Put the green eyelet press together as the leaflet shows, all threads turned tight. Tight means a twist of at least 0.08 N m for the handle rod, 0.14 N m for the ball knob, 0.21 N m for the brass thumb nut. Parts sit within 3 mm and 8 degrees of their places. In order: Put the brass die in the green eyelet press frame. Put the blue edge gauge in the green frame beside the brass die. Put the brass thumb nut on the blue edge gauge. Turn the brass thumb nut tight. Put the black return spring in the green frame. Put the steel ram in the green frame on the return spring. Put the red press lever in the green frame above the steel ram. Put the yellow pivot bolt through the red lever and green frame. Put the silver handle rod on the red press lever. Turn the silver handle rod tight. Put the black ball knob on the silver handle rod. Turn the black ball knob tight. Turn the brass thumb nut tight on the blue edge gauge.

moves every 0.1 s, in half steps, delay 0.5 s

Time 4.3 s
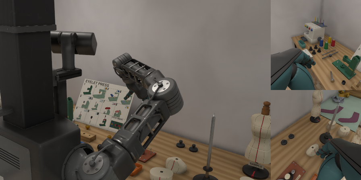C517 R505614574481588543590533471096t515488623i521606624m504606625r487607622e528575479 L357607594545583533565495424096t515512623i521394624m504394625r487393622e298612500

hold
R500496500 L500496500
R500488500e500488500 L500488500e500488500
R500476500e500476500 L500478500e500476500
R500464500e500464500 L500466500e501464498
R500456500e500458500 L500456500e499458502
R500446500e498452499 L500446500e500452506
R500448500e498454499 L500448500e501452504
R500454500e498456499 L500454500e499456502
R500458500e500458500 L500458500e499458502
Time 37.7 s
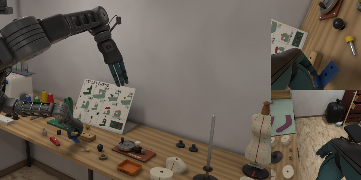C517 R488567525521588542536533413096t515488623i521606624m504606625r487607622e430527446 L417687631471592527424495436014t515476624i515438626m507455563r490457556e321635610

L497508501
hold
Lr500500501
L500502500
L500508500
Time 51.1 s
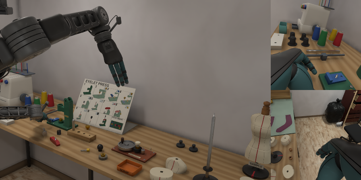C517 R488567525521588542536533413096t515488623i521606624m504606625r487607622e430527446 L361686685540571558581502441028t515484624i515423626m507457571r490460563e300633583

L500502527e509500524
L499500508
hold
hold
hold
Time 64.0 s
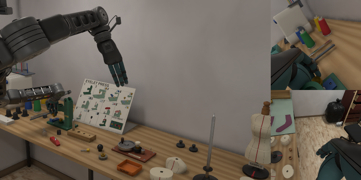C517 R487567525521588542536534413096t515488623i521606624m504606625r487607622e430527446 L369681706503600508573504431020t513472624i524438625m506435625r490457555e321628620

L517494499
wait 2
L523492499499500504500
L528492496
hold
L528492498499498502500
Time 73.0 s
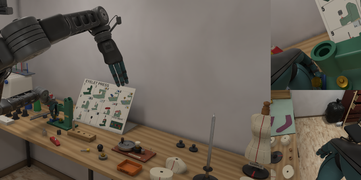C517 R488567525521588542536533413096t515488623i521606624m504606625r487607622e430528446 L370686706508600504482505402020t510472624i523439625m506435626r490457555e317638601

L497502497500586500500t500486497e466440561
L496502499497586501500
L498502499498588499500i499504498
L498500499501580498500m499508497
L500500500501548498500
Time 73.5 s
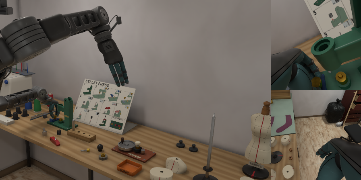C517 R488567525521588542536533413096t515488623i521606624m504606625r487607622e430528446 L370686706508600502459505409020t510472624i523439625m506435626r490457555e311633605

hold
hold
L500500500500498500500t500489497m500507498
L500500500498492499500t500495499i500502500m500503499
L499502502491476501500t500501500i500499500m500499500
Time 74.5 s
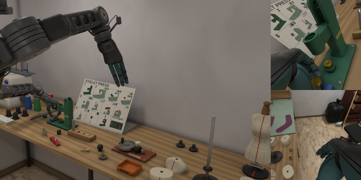C517 R488567525521588542536533413096t515488623i521606624m504606625r487607622e430527446 L370685705507600495406505467020t510472624i524439625m506435626r490457555e311621622

L497502497488392492500e560588416
L497502495495392496500
L497500495500392500500t502499500i500499500r500502504
L499498496500392500500m500501499r500502505
L504498495500402500500t502499500i500499500r500501505
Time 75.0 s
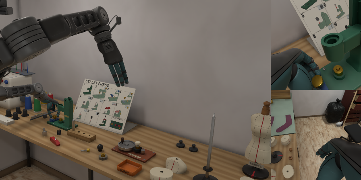C517 R488567525521588542536534413096t515488623i521606624m504606625r487607622e430528446 L369686706516597481443493418029t510476624i524434625m506430626r490457555e309625616

L504498495499418502500t502500500i499499500r500501505
L501500496499448502500t502500500r500501505
L501502498499478502500t502500500r500501504
Li500499500r500500503
hold
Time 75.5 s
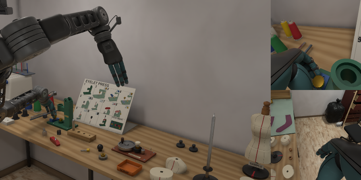C517 R488567525521588542536533413096t515488623i521606624m504606625r487607622e430527446 L368686706531595500534489407029t512476624i524433625m506430626r490458558e326643598

L502500501500500500500r500500501
L500500500
L500500500t501496500i500504500m500505500
L501500498500502500500
L503500499i500504500m500505500
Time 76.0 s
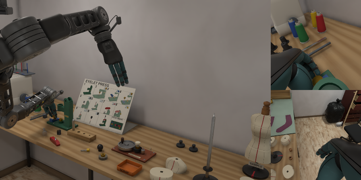C517 R488567525521588542536533413096t515488623i521606624m504606625r487607622e430527446 L368686705528595513569490428028t514475624i523432625m506431625r490460565e339646596

L502500501500502500500t500502500i500504500m500501500
L501502503500520500500t500497499i500501500m500503499
L501502504500564500500t501491498i499503499m500505498r500500498
L499502504500602500500t502485496i499505498m500507497r500500497
L498500506500614500500t501487497i499506498
L500500506498612499500m500507498r500500497
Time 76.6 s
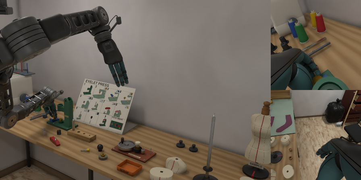C517 R488567525521588542536533413096t515488623i521606624m504606625r487607622e430527446 L369686705528595513568490427023t515473624i524434625m506434626r490460566e339646596

L503500505499606497500r500500497
L503500505499604497500t499488497i499506498
L505500504501604498500r500500497
L506500502500606500500
L506500502498604499500
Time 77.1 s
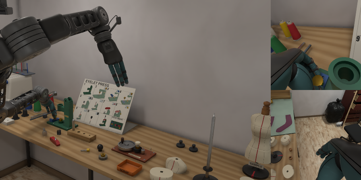C517 R488567525521588542536534413096t515488623i521606624m504606625r487607622e430527446 L369686706529596494514490402021t516472624i524435625m506436625r490460563e322640600

L506500500498602499500r500499497
L507500498500594500500
L503498499500562500500
L501498498500526500500r500499499
hold
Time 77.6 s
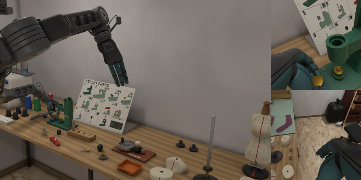C517 R488567525521588542536533413096t515488623i521606624m504606625r487607622e430527446 L369686706509595471422489438021t516472624i524436625m506435625r490460559e319622626

L498500499
hold
Lt500490497i500504499m500506498r500499500
L498500499500496500500t500496499i500502500m500502499
L498500499500490500500t500501500i500499500m500499500r500501500
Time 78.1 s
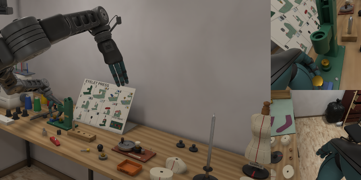C517 R488567525521588542536533413096t515488623i521606624m504606625r487607622e430527446 L370686706493595470401489489021t515472624i524436625m506436625r490458556e332614638

L498502499500460500500t500503500i500497500m500497500r500501500
L496502499500424500500m500498500
L491502495500404500500e424562409
L492500498500396500500i499500500m500498500r500500501e445564403
L496500499501394498500e463556406
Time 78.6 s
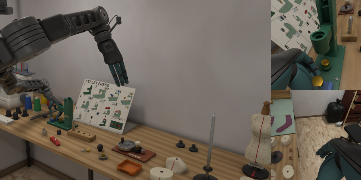C517 R488567525521588542536533413096t515488623i521606624m504606625r487607622e430527446 L370686706494595470401489487022t514472624i524436625m507435625r490457556e331614637

L497498497501396498500i500501500
L498498493501398498500r500500501e503548423
L500500494500396500500
L502500494500392500500
L502500494500386500500
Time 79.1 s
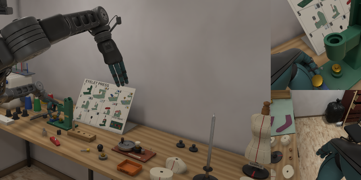C517 R488567525521588542536533413096t515488623i521606624m504606625r487607622e430527446 L369686706515595473436489424027t514475624i524433625m507432625r490458556e317626620

L502500494500382500500
L504500495500410500500
L503500499499456502500
Lr500501501
hold
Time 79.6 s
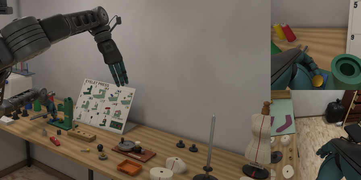C517 R488567525521588542536533413096t515488623i521606624m504606625r487607622e430527446 L369686705531595497524490403028t514475624i524433625m507431625r490458558e320639601

Li500499500r500501504
hold
Lr500501505
L502502501r500500504
Li500499501
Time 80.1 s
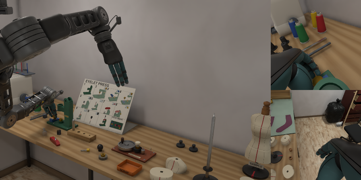C517 R488567525521588542536533413096t515488623i521606624m504606625r487607622e430527446 L368686705528595513569490428028t514475624i524433625m507431625r490459558e338646596

Lr500500502
Lt501500500i500499500
Lr500500501
Lt501496501i500506500m500505500r500500501
Lt500496500i500505500
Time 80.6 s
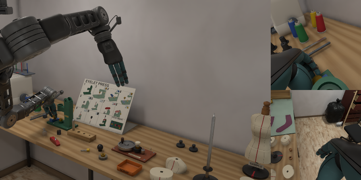C517 R488567525521588542536533413096t515488623i521606624m504606625r487607622e430527446 L369686705528595513568490428028t514475624i524433625m507431625r490460564e338646596

Lt500496500i500505500m500505500
Lt500498499i499502499m500501499
L500500500500512500500t500493498i499504499m500503498r500500499
L499500502500556500500t501487496i499506498m499506497r500500497
L499500504500598500500t501485496i499508498m499508497
L498500506500614500500t501487497r500500497
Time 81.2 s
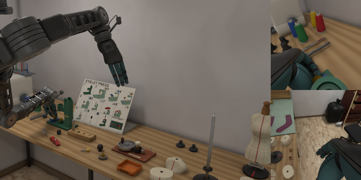C517 R488567525521588542536533413096t515488623i521606624m504606625r487607622e430527446 L369686705528595513568490428023t515473625i524435626m507434626r490460566e338646596

L500500506500612500500r500500497
L503500505499608497500
L503500505499604497500r500500497
L503500503498604499500
L505500504500606500500t499486496m500506498r500499497e527452586
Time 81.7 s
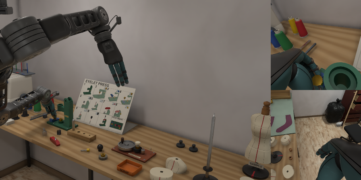C517 R488567525521588542536533413096t515488623i521606624m504606625r487607622e430527446 L369686706529595495518490402021t516471624i524436625m506435625r490460563e323641600

L506500502501606498500
L506500500499602497500
L508500501498598499500r500499498
L504498499500570500500
L502498501502532501500
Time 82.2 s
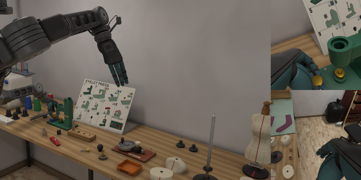C517 R488567525521588542536533413096t515488623i521606624m504606625r487607622e430527446 L369686706515595474438489422021t516471624i524436625m506435625r490460559e314628615

hold
Lt499489497i499505499m501504499r500499499
Lt498491498i499504499
Lm501503499
L500498500m500504499
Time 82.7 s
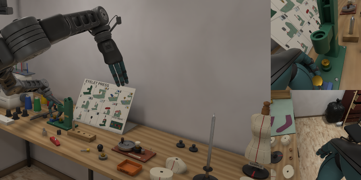C517 R488567525521588542536533413096t515488623i521606624m504606625r487607622e430528446 L370686706494595469401490487020t515472624i524437625m506435625r490458556e331615637

hold
L499498502
hold
hold
L499498502498498499500t500494498i500503499m500503499
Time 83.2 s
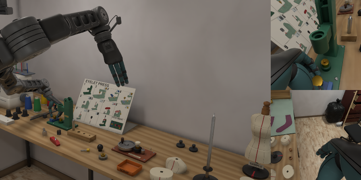C517 R488567525521588542536533413096t515488623i521606624m504606625r487607622e430528446 L370686706493595470401489488021t515472624i524436625m507435625r490457555e332614637

L499498502498490499500t500499500i500501500m500501500
L499500502500458500500t500502500i500498500m500498500
L496500501500426500500t500503500i500496500m500496500
L492500498500406500500i500496500m500497500e426562409
L494500498500398500500m500498500e450568400
L497500497500394500500i500498500r500502504
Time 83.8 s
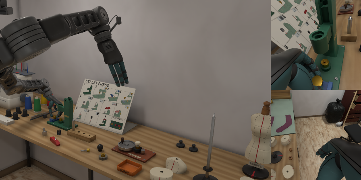C517 R488567525521588542536533413096t515488623i521606624m504606625r487607622e430528446 L370686706494595469401489488021t515472624i524436626m506434625r490457555e332614637

L496500494500396500500i500499500r500501505e482552410
L497498495502398501500r500501505
L501498496501396498500r500501506
L502500494501392498500r500501505
L502502494500386500500r500501505
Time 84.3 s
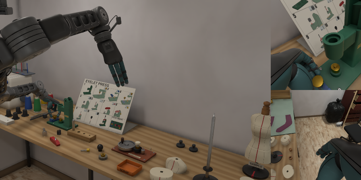C517 R488567525521588542536533413096t515488623i521606624m504606625r487607622e430528446 L369686706512595471428489431028t515475624i524432626m506431626r490457555e318626621

L504502493499382502500
L506498496499410502500
L504498499499456502500
L498502499499488502500
hold
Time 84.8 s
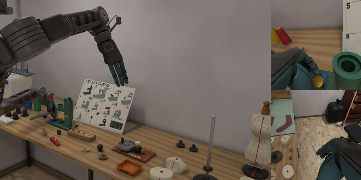C517 R488567525521588542536533413096t515488623i521606624m504606625r487607622e430527446 L369686706530595494514489402029t515475624i524431626m506431626r490459563e321640600

Lt500499500i500502500m500502500
L502502501t500495500i500506500m500506500
L500504500
L500504500500502500500t500495500i500506500m500506500
Lt500498499i500502499m500502499
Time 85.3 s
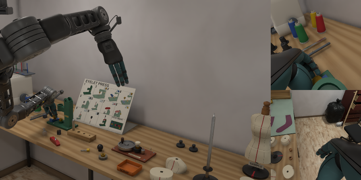C517 R488567525521588542536533413096t515488623i521606624m504606625r487607622e430527446 L368686705527595513569490428029t515475624i524431626m506431626r490460566e339646595

L500502500498532499500t501493498i499504499m500504498r500500499
L501502503498580499500t501487496i499505498m500506497r500500497
L498502506500608500500t501485496i498508498m500508497
L500500506500614500500r500500497
L503500505500610500500r500500497
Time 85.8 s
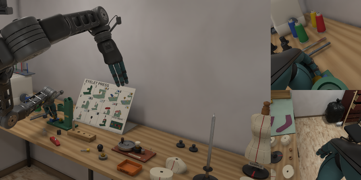C517 R488567525521588542536533413096t515488623i521606624m504606625r487607622e430527446 L369686705527595513568490427023t515473625i524436626m506435626r490460566e339646595

L503500505499606497500
L503500503499604497500r500500497
L505500504499604497500e513450584
L506500502500606500500r500499497
L506500502500604500500
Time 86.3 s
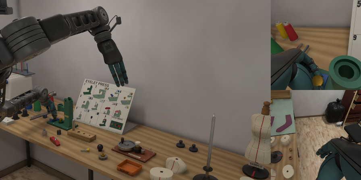C517 R488567525521588542536533413096t515488623i521606624m504606625r487607622e430527446 L369686706529595492508489401021t516472624i524436626m506435625r490460563e321640601

L506500500500602500500
L506500500500586500500t499486496i499507498r500499498
L502498501500550500500
L500498500500518500500
Lt499487496i499506498m500506498r500499499
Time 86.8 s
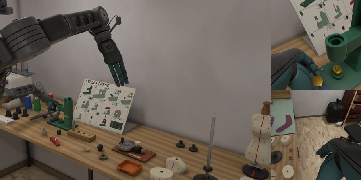C517 R488567525521588542536533413096t515488623i521606624m504606625r487607622e430528446 L369686706511595471424489435021t516472624i524437626m506436625r490459559e318625622

Lt500490498i499504499m500504499
Lt500494499i500503499m500503499
L497500501500496500500t500498500i500501500m500501500r500501500
L497500501500482500500t500501500i500499500m500499500
L496502501500448500500t500503500i500496500m500497500
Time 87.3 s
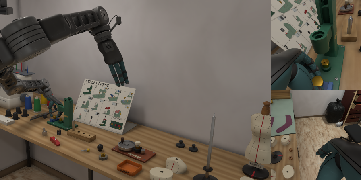C517 R488567525521588542536533413096t515488623i521606624m504606625r487607622e430528446 L370686706493595470401490489021t515472624i524437626m506436625r490458556e332614638

L494502500500416500500
L493502496500400500500e427562405
L495500496500396500500t500500499i500498500m500499500r500500502e448562401
L497498497501396498500t500499500r500501504
L497498497501396498500r500501505
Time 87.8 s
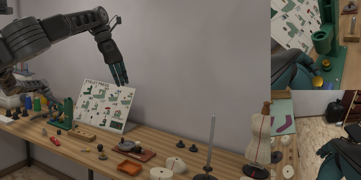C517 R488567525521588542536533413096t515488623i521606624m504606625r487607622e430527446 L370686706496595469403489479024t514474625i524436626m507434626r490458556e331615636

L499498496500398500500r500502506e514550425
L502500494500394500500r500501506
L504500495500390500500
L502500492500386500500r500500503
L504500495500386500500
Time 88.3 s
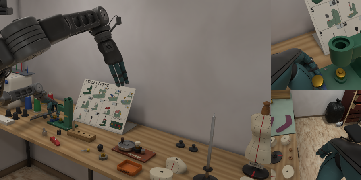C517 R488567525521588542536533413096t515488623i521606624m504606625r487607622e430528446 L368686706523595480464489407028t515475624i524431626m507432626r490459559e314632610

L503500497500422500500
L503500499499468502500
hold
L500502500
Lt500499500i500506500m500505500
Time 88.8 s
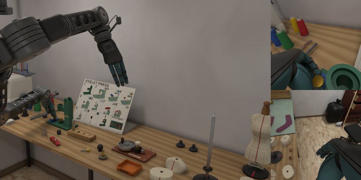C517 R488567525521588542536533413096t515488623i521606624m504606625r487607622e430528446 L368686705530595506549490413028t515475624i524431626m507432626r490460566e328644597

Lm500506500
L500502500i500506500m500506500
L501504498500502500500t500499500i499502499m500502499
L503502499500508500500t501493499i499503499m500503498r500500499
L502502501498546499500t501487497i499505498m499505497r500500497
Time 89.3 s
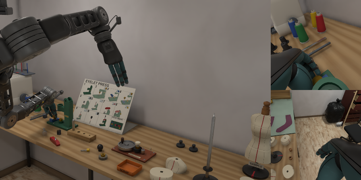C517 R488567525521588542536533413096t515488623i521606624m504606625r487607622e430528446 L369686705528595513568490428028t515475625i524431626m507432626r490460566e339646596

L501502504498590499500t501485496i499508498m499508497
L498502506500612500500r500500497e388454536
L500500506501614498500i499508498r500500497
L501500504501608498500
L503500505499604497500r500500497e462442572
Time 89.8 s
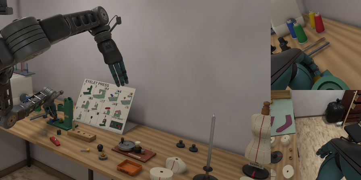C517 R488567525521588542536533413096t515488623i521606624m504606625r487607622e430528446 L369686706528595511564490424022t515473624i524436626m507435625r490460566e338646596

L503500503498604499500r500499497
L505500504500606500500
L505500504500606500500
L506500502500602500500t499486496r500499498
L506502500500600500500
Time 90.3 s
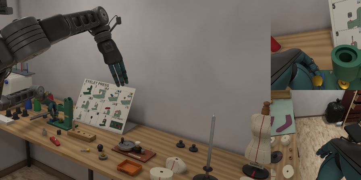C517 R488567525521588542536534413096t515488623i521606624m504606625r487607622e430528446 L369686706525595483474489404020t515472624i524437625m506436625r490460561e315635606

L504500499500576500500
L502498501500540500500m500506498r500499499
hold
hold
hold
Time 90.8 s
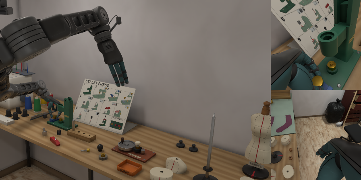C517 R488567525521588542536533413096t515488623i521606624m504606625r487607622e430528446 L370686706501595469408489463020t516472624i524438625m506436625r490459557e322621629

L497498501500496500500t499493498i499503499m500503499
L497498501498488499500t500499500i500501500m500501500
L497500501500458500500t500502500i500498500m500498500
L495502503499426502500t500504500i500497500m500497500
L490502497500406500500e424560410
L495500496500398500500t500501500i500498500e443564402
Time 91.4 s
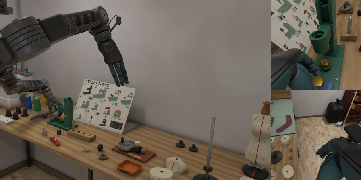C517 R488567525521588542536533413096t515488623i521606624m504606625r487607622e430528446 L370686706493595470401489489020t515472624i524438625m506436625r490457556e332614638

L495500496501394498500
L497500495501396498500
L499500496500398500500t501499500i500498500r500501503e504548422
L502498494500396500500
L502498494500392500500r500501503
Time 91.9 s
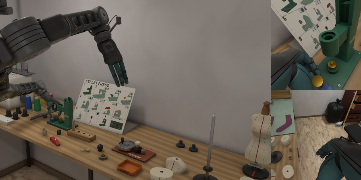C517 R488567525521588542536533413096t515488623i521606624m504606625r487607622e430528446 L369686706507595470417488446027t515476624i524434626m506433625r490457556e320622626

L502502494500386500500m500499500r500501504
L504502495500382500500r500501505
L504500495500410500500i499500500r500501505
L503500497499456502500r500500504
hold
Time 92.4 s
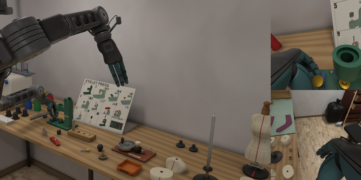C517 R488567525521588542536533413096t515488623i521606624m504606625r487607622e430527446 L369686706529595491504489401028t515475624i524432626m506432625r490458559e320639601

L497502501499498502500r500500501
L502500501
hold
Lt500499500i500502500m500502500r500500501
Lt500495500i500506500m500505500
